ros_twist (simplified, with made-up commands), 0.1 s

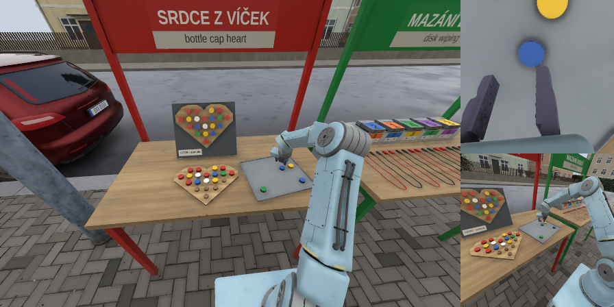R 658 -200 68, 22 -25 -94, -71 -70 2, 41. Base. Camera 26 176 658, 78 -8 -62, -10 -100 0

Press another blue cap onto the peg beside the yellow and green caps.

twist: {linear: {x: 0.005, y: -0.037, z: -0.042}, angular: {x: 0.00, y: 0.00, z: 0.00}}
gripper: {position: 0.042}
cmd_vel: {linear: {x: 0.000, y: 0.000}, angular: {z: 0.00}}
